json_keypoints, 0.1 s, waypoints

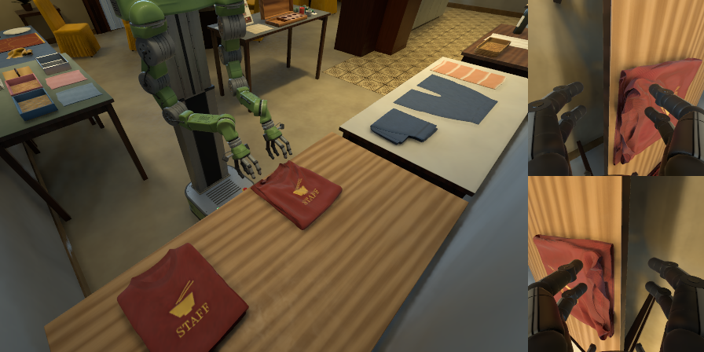R 516 -109 849, 57 0 -82, -82 0 -57, 86, tips 19 -51 147, 18 51 147, -18 50 147, -18 -51 147. L 523 94 849, 57 0 -82, 82 0 57, 86, tips 18 51 147, 18 -51 147, -18 -51 147, -18 51 147. Base. Camera 1178 -639 1694, -51 48 -71, 70 72 -2
{"right": {"points": [446.8, -108.3, 947.6, 558.9, -108.8, 879.5, 472.3, -108.4, 819.0], "thumb": [18.7, -51.1, 146.7], "index": [18.4, 50.6, 146.9], "middle": [-18.4, 50.4, 146.6], "ring": [-18.4, -50.7, 146.5]}, "left": {"points": [454.6, 94.4, 948.0, 566.6, 94.2, 879.5, 479.3, 94.2, 819.1], "thumb": [18.2, 51.0, 146.7], "index": [18.4, -51.0, 146.7], "middle": [-18.4, -50.7, 147.0], "ring": [-18.4, 50.7, 146.8]}, "base": [0.0, 0.0, 0.000]}

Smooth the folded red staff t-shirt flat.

{"right": {"points": [452.3, -108.0, 934.5, 571.8, -108.8, 877.7, 485.7, -108.8, 806.5], "thumb": [18.7, -52.1, 146.7], "index": [18.4, 52.6, 146.9], "middle": [-18.4, 52.5, 146.6], "ring": [-18.4, -52.7, 146.5]}, "left": {"points": [460.6, 93.8, 934.3, 579.9, 93.4, 877.6, 495.0, 93.1, 806.8], "thumb": [18.1, 52.0, 146.8], "index": [18.4, -52.0, 146.7], "middle": [-18.4, -52.7, 147.0], "ring": [-18.4, 52.7, 146.8]}}
